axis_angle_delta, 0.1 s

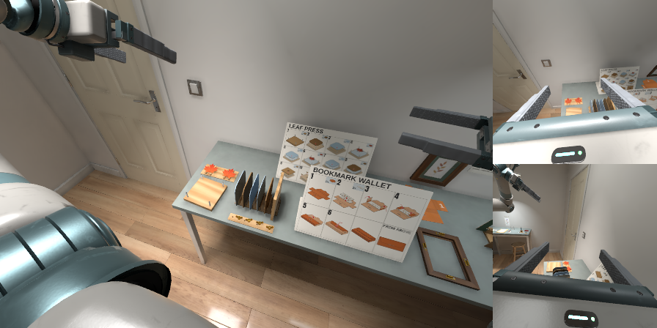R 658 -61 575, 11 99 -10, 99 -11 0, 128. L 415 498 690, 83 17 -53, 25 -96 9, 128. Base. Camera 124 45 833, 60 39 -70, 54 -84 0

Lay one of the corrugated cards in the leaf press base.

right position: 0.0 0.1 0.0; rotation: 0.82 -0.54 0.20 0.1
left position: 0.5 -0.7 -0.7; rotation: 0.02 0.22 -0.98 3.4
base: 0.0 0.0 0.0
